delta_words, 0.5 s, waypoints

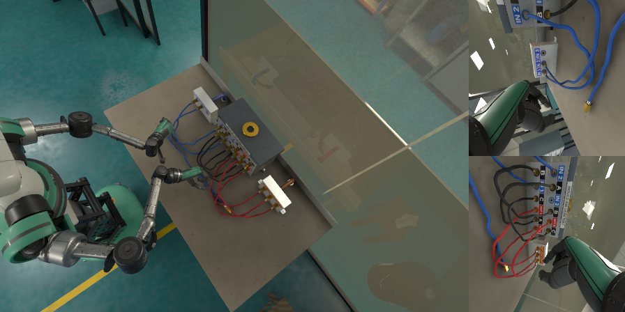R -26 1171 308, 65 59 -49, 61 -1 79, 7, tips 15 31 124, 15 63 126, 6 44 74, -10 40 66, -22 39 59. L -257 1226 631, -43 59 68, -85 0 -53, 7, tips 15 -31 124, 15 -62 126, 6 -44 74, -10 -40 66, -21 -39 59. Base. Camera 1354, 8 93 36, 100 -9 0

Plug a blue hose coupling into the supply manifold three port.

R right 7 down 10 near 11 cw 5 open 1t500500501i500500500m500500500r500500500l500500500 L left 5 down 65 away 5 ccw 5 close 1t500500500i500501500m501501500r500500499l500500499 B500500500
